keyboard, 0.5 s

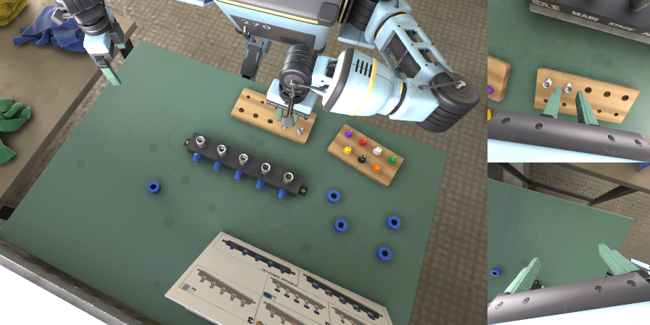R -337 636 535, 0 100 0, -5 0 100, 110. L 107 723 410, 0 100 -1, -91 1 41, 28. Base. Camera 1628, -1 93 37, 100 1 0

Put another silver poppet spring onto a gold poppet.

L> f23
